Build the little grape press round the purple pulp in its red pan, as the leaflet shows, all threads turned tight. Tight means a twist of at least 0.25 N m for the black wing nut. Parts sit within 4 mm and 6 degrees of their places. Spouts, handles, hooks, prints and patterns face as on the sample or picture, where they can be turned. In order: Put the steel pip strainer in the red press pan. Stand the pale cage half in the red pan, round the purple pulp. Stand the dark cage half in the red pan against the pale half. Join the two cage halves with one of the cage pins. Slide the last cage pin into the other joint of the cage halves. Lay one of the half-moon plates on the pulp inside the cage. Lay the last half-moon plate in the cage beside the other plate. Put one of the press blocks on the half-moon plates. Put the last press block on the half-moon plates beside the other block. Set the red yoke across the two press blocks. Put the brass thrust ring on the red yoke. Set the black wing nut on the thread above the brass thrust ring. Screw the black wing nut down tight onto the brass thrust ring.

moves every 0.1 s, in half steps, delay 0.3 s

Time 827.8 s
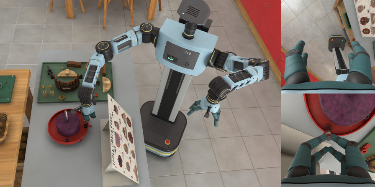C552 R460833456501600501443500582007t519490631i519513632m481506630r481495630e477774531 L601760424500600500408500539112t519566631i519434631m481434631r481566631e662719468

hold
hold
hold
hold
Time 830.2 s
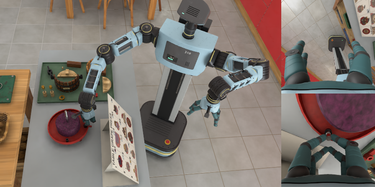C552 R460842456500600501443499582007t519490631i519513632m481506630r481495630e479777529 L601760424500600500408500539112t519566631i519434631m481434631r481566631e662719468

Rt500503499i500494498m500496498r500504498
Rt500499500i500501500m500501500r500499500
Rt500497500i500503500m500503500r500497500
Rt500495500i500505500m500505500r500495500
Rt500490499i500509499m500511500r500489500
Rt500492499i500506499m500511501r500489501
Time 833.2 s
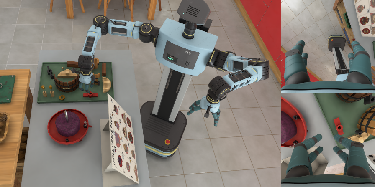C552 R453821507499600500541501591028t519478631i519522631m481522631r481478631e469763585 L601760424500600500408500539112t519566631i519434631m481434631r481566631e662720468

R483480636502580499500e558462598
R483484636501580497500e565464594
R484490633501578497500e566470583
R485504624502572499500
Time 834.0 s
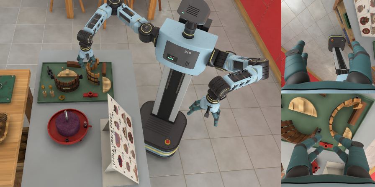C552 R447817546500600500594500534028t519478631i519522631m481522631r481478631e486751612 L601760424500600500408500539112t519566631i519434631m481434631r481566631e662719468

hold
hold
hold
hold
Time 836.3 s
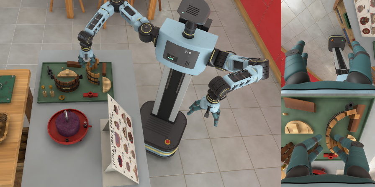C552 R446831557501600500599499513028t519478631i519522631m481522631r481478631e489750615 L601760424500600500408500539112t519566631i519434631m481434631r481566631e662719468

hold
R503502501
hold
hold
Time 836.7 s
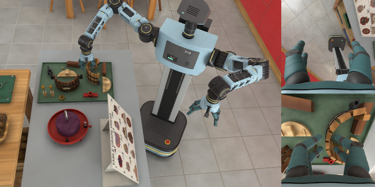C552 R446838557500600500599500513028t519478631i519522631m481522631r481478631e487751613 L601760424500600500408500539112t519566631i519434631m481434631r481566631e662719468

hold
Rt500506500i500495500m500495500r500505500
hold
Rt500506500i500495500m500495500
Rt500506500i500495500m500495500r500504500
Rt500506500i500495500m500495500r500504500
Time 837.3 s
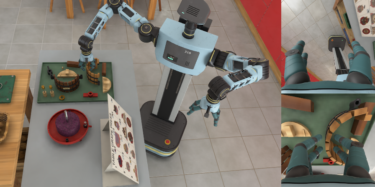C552 R446838557500600500599500513024t519481632i519521631m481520631r481480631e487751613 L601760424500600500408500539112t519566631i519434631m481434631r481566631e662719468

Rt500506500i500495500m500495500r500504500
Rt500506499i500495500m500495500r500504500
Rt500500499i500495500m500495500r500504500
Ri500499500m500500499r500504500
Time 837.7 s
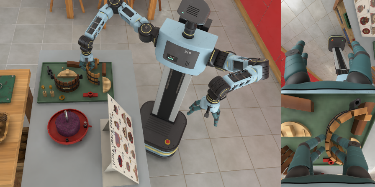C552 R446838557500600500599500513012t519487632i519516631m481515631r481484631e487751613 L601760424500600500408500539112t519566631i519434631m481434631r481566631e662719468

Rm500501499r500504500
Rt500505499i500494498m500495498r500504499
Rt500510497i500486494m500487495r500511495
Rt500511496i500484493m500484494r500513494
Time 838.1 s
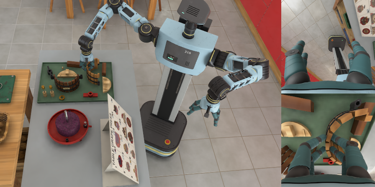C552 R446838557500600500599500513008t519488631i519513632m481512631r481487631e487751613 L601760424500600500408500539112t519566631i519434631m481434631r481566631e662719468

Rr500513494
Ri500485493
Rr500513494
Ri500484493m500485494
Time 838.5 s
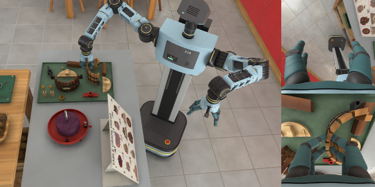C552 R446838557500600500599500513005t519490631i519511631m481511631r481489631e487751613 L601760424500600500408500539112t519566631i519434631m481434631r481566631e662719468

Rt500510495r500514493
Rm500485493
Rt500511495i500483492m500484493r500515493
R503496501
R503484501m500484492r500516492
R503466501i500482491m500483492
R500434500
R495402498t499512495i500481491m500482491r500516492
R481376494500502500500e510500509
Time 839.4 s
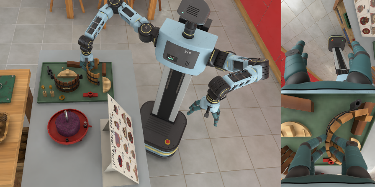C552 R446838557500600500599500513005t519490631i519511631m481510631r481489631e487751613 L601760424500600500408500539112t519566631i519434631m481434631r481566631e662719468

R464364489499506498500i500480490m500481490r500517491
R443364482501510497500
R424372476501512496500
R405388470501516496500
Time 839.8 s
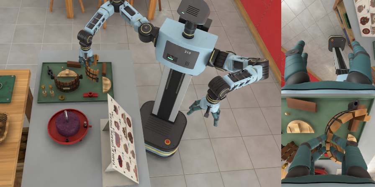C552 R444822556500600500599500512005t519491630i519511631m481510631r481490630e489750616 L601760424500600500408500539112t519566631i519434631m481434631r481566631e662720468

R392402464501518496500
R380416460501520496500
R375428460501522496500
R387444464499520496500
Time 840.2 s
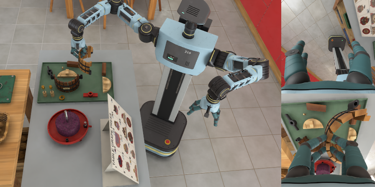C552 R432803553502600500600498505005t519491630i519511631m481510631r481490630e481752607 L601760424500600500408500539112t519566631i519434631m481434631r481566631e662720468

R404460468499518496500
R425470474501516496500e468510356 Le498500501
R444476480
R463478486502508499500m500480490r500516493
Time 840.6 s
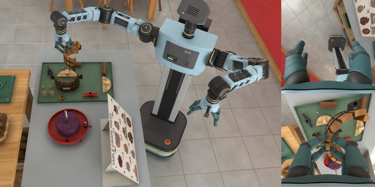C552 R411791547504600499600496494005t519491630i519511631m481510631r481490630e469759585 L601760424500600500408500539112t519566631i519434631m481434631r481566631e662720468

R482484492503504501500
hold
hold
R503496501
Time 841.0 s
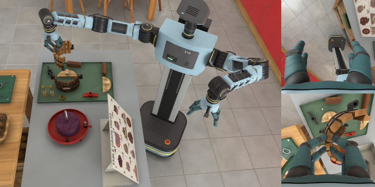C552 R402788544507600498599493488005t519491630i519511631m481510631r481490630e467757568 L601760424500600500408500539112t519566631i519434631m481434631r481566631e662719468

hold
hold
hold
B505502503
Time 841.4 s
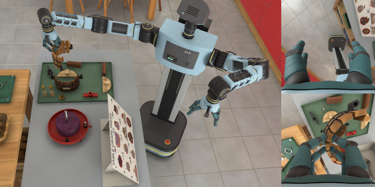C552 R401787543507600499599493488005t519491630i519511631m481510631r481489630e467756567 L601760424500600500408500539112t519566631i519434631m481434631r481566631e662719468

B514505508
B525509515
B534513520
B542516525
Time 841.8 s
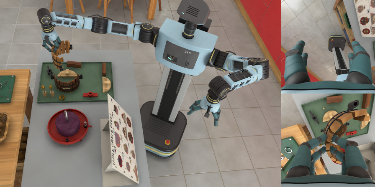C552 R401787542506600499599494488005t519491630i519511631m481510631r481489630e467756566 L602759424500600500408500539112t519566631i519434631m481434631r481566631e662719468

B548518529
B552519531
B553520531
B551520530
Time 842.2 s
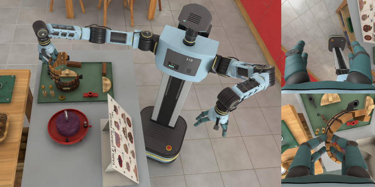C552 R402787512506600500600494494005t519491630i519511631m481510631r481489630e466756545 L610760407500600500406500533112t519566631i519434631m481434631r481566631e667720458

B546518528
B540515525
B532512520
B523508514
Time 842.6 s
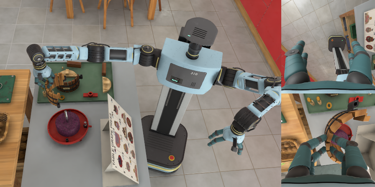C552 R407787467506600501600494504005t519491630i519511631m481510631r481489630e468756502 L624760383500600501403500523112t519566631i519434631m481434631r481566631e677719438

B512504507
hold
hold
hold
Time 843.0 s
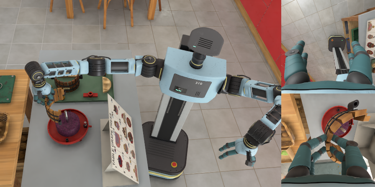C552 R411787448506600501599494509005t519491630i519511631m481510631r481489630e470756487 L631760373500600501402500519112t519566631i519434631m481434631r481566631e682719431

hold
hold
R506512498
R505532502 L503498503
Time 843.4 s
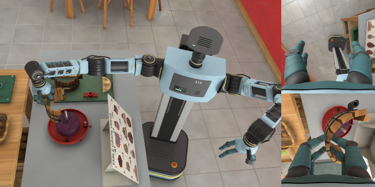C552 R411787450506600501599494509005t519491630i519511631m481510631r481489630e470756486 L631759375500600500402500519112t519566631i519434631m481434631r481566631e682719430

R505564507m500480489r500516493
R504590505
R505604502
R506602500499502498500
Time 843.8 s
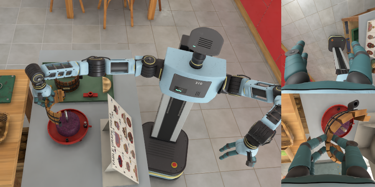C552 R411792449506600501599494509005t519491630i519511631m481510631r481489630e469759488 L631760374500600500402500519112t519566631i519434631m481434631r481566631e682719430

R507580502
R506556504
R506530504
hold
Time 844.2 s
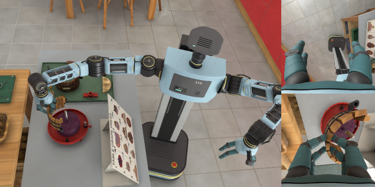C552 R411808448507600501599493508005t519491630i519511631m481510631r481489630e469764493 L631760374500600500402500519112t519566631i519434631m481434631r481566631e682719430

hold
hold
hold
hold
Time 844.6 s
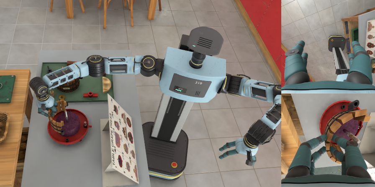C552 R411812449507600501599493508005t519491630i519511631m481510631r481489630e469765494 L631760374500600500402500519112t519566631i519434631m481434631r481566631e682719430

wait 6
R512504509500496500500
R517514513499492498500
R517532513
R512544511
R508554504
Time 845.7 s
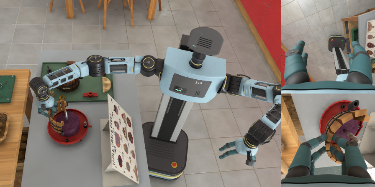C552 R412813449507600501599493509005t519491630i519511631m481510631r481489630e469764496 L631760374500600500402500519112t519566631i519434631m481434631r481566631e682719430

R503556503
R503556503
R503552503m500479488r500515493
R505542502
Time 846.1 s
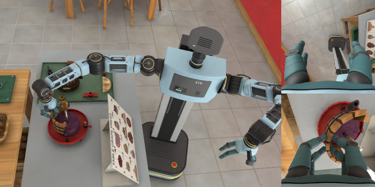C552 R413820450508600501599492511005t519491630i519511631m481510631r481489631e469766498 L631760374500600500402500519112t519566631i519434631m481434631r481566631e682719430

R505530502
R505518502
hold
hold
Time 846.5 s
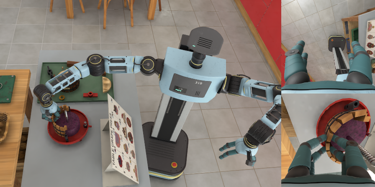C552 R413828450508600501599492511005t519491630i519511631m481510631r481489631e469767498 L631760374500600500402500519112t519566631i519434631m481434631r481566631e682719430

hold
hold
hold
hold
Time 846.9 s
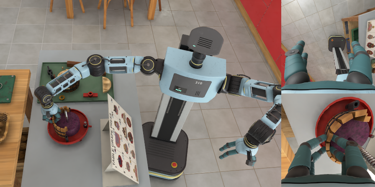C552 R414831450508600501599492511005t519491630i519511631m481510630r481489631e469768498 L631760374500600500402500519112t519566631i519434631m481434631r481566631e682719430

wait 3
Rt500506497i500489495m500489495r500508497
Rt500501500i500501500m500501500r500501500
Rt500498500i500502500m500502500r500498500
Rt500496500i500504500m500504500r500496500
Rt500491500i500507500m500507500r500491500
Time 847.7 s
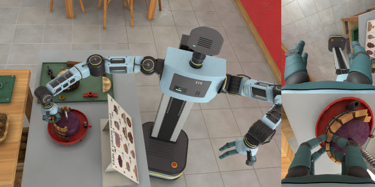C552 R414831450508600501599492511005t519490630i519511631m481510630r481489631e469768498 L631760374500600500402500519112t519566631i519434631m481434631r481566631e682719430

Rt500491500i500507499m500509500r500491500
Ri500505499m500506500r500495500
hold
Ri500501500
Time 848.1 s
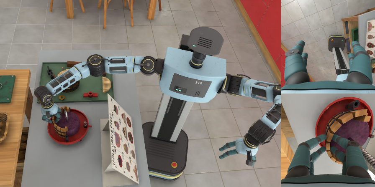C552 R413831450508600501599492511017t519484631i519517632m481516631r481483631e469768498 L631760374500600500402500519112t519566631i519434631m481434631r481566631e682719430

Ri500499500
Ri500499500
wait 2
R503480501t500498500i500502500m500502500r500498500
R502460506500502500500
R496432518501510502500
R486416539501522502500
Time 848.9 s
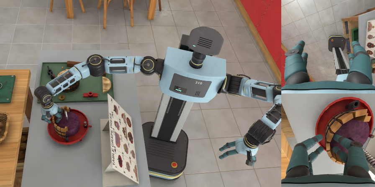C552 R413831450508600501599492511024t519479631i519520631m481520631r481480631e469768498 L631760374500600500402500519112t519566631i519434631m481434631r481566631e682719430

R472424571501542502500
R463444598499560503500
R456468615499572504500
R459482623501576504500
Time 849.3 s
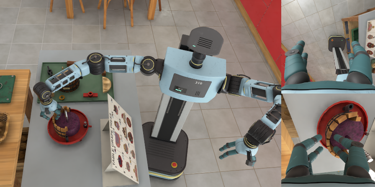C552 R412821453507600501600493505028t519478631i519522631m481522631r481478631e469764501 L631760374500600500402500519112t519566631i519434631m481434631r481566631e682719430

R468490626501578504500
R479492624503578503500
R494492625503578503500e522462573
R508492624503576503500
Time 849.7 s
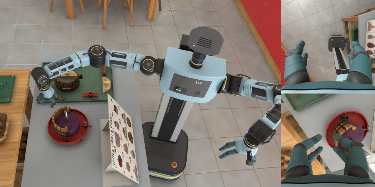C552 R405816471505600498594494467028t519478631i519522631m481522631r481478631e470758511 L631760374500600500402500519112t519566631i519434631m481434631r481566631e682719430

R523494624503578503500
R535496623503578501500
R550496622503578501500
R557500620503576501500
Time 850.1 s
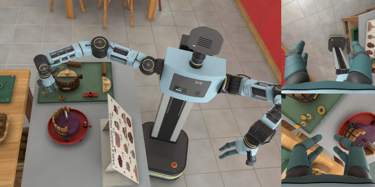C552 R404815490502600498572497431028t519478631i519522631m481522631r481478631e474751523 L631760374500600500402500519112t519566631i519434631m481434631r481566631e681719430

R560514610504570501500
R555530595504562499500
R539538567502544499500e530492536
R523538541502526499500e514506521
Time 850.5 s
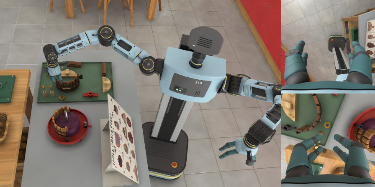C552 R411815509500600499537499407028t519478631i519522631m481522631r481478631e483743537 L631760374500600500402500519112t519566631i519434631m481434631r481566631e681719430

R511526519e503508509
R507514508
hold
hold
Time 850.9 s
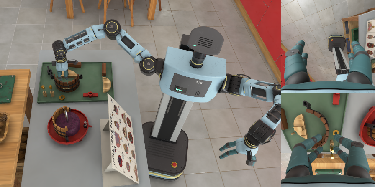C552 R417820519500600500514500401028t519478631i519522631m481522631r481478631e487742541 L631760374500600500402500519112t519566631i519434631m481434631r481566631e681719430

R503498501
hold
hold
hold
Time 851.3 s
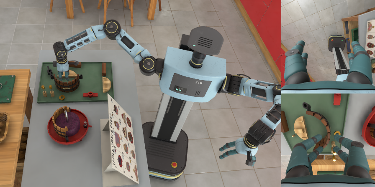C552 R418822520500600501512501401028t519478631i519522631m481522631r481478631e487742542 L631760374500600500402500519112t519566631i519434631m481434631r481566631e681719430

R500498500
hold
hold
hold
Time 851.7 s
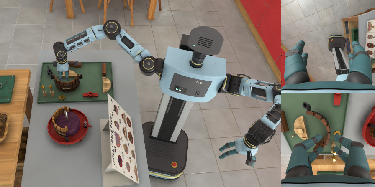C552 R417822520500600501513501401028t519478631i519522631m481522631r481478631e487742541 L631760374500600500402500519112t519566631i519434631m481434631r481566631e681719430

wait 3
R503518503498500501500
R503540503
R503566503498502501500
R503580503
R503574501
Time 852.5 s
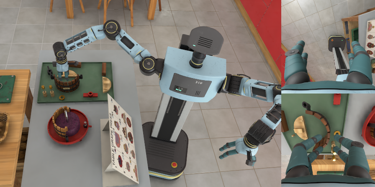C552 R417822520500600501513501401028t519478631i519522631m481522631r481478631e487743541 L631760374500600500402500519112t519566631i519434631m481434631r481566631e681719430

R503558501
R503532501
R503514503
hold
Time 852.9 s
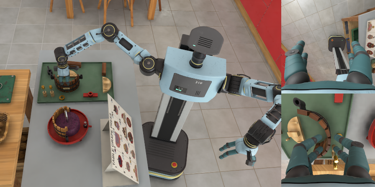C552 R417835520500600500512500401028t519478631i519522631m481522631r481478631e484747539 L631760374500600500402500519112t519566631i519434631m481434631r481566631e681719430

hold
hold
Rt500504500i500496500m500495500r500505500
hold
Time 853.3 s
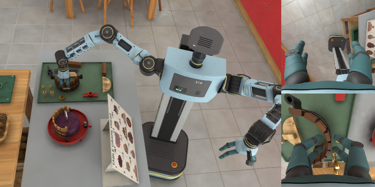C552 R417838520500600500512500401028t519478631i519522631m481522631r481478631e483748539 L631760374500600500402500519112t519566631i519434631m481434631r481566631e681719430

R503498501t500504500i500496500
Rt500504500i500496500m500495500r500505500
Rt500504500i500496500m500495500r500505500
Rt500504500i500496500m500495500
Rt500504500i500496500m500495500r500505500
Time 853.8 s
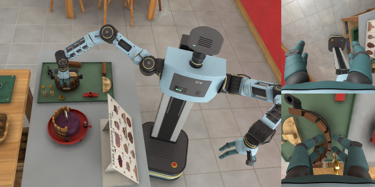C552 R417838520500600500512500401021t519481631i519519631m481518631r481482631e483748539 L631760374500600500402500519112t519566631i519434631m481434631r481566631e681719430

Rt500504500i500496500m500495500r500505500
Rt500504500i500496500m500501500
Rt500504500i500496500m500501500r500499500
Rt500501499i500497499m500495498r500504498
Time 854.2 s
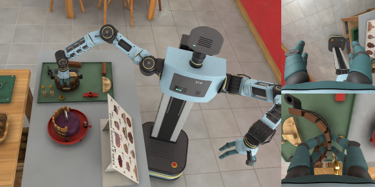C552 R417838520500600500512500401012t519486631i519514631m481513631r481487631e483748539 L631760374500600500402500519112t519566631i519434631m481434631r481566631e681719430

Rt500505497i500490495m500487495r500512495
Rt500510495i500483491m500481491r500519491
Rt500512495i500482491m500481491r500520491
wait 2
Rt500510496
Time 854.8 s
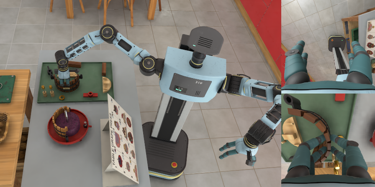C552 R417838520500600500512500401005t519490630i519511630m481511631r481490631e483748539 L631760374500600500402500519112t519566631i519434631m481434631r481566631e681719430

R503496501
R503484501
R503466501
R503434501e515482514
R503402501
R503372501
